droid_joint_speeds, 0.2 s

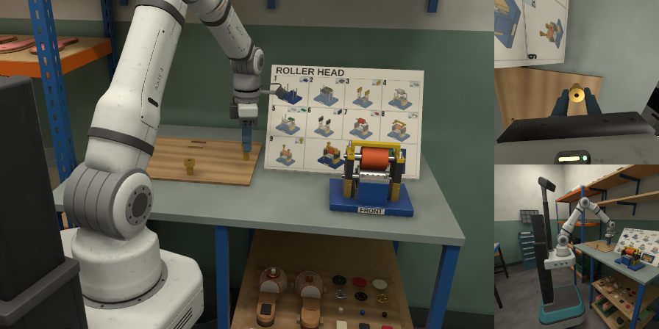R joints 0 28 102 0 50 61, 590 1 89, 0 0 -100, -87 -49 0, 29. Torso joints 417. Base. Camera -446 -480 547, 83 38 -41, 42 -91 1

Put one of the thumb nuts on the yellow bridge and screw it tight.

[0.14, -0.34, -0.01, -0.05, 0.13, -0.39, 1.00, 0.000, 0.000, 0.000, 0.00]
